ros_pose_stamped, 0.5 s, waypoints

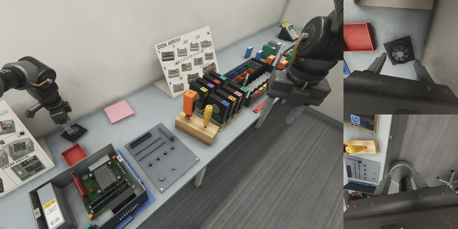R 430 -310 307, 0 0 -100, -41 -91 0, 56. L 637 435 62, 0 0 -100, 89 46 0, 74. Base. Head -3 47. Camera 130 -4 648, 68 -4 -73, -5 -100 0
right_pose: {position: {x: 0.4299, y: -0.3097, z: 0.3068}, orientation: {x: 0.978, y: -0.208, z: 0.001, w: 0.000}}
right_gripper: {position: 0.0558}
left_pose: {position: {x: 0.6371, y: 0.4348, z: 0.0618}, orientation: {x: 0.520, y: 0.854, z: -0.001, w: 0.003}}
left_gripper: {position: 0.0743}
base: {forward: 0.0000, left: 0.0000, turn_left: 0.000}
head: {pan: -0.051, tilt: 0.819}

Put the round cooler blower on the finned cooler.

right_pose: {position: {x: 0.4297, y: -0.3099, z: 0.3070}, orientation: {x: 0.978, y: -0.208, z: 0.001, w: 0.000}}
left_pose: {position: {x: 0.6364, y: 0.4337, z: 0.0268}, orientation: {x: 0.518, y: 0.856, z: 0.000, w: -0.001}}
base: {forward: 0.0001, left: 0.0000, turn_left: 0.000}
head: {pan: -0.049, tilt: 0.821}
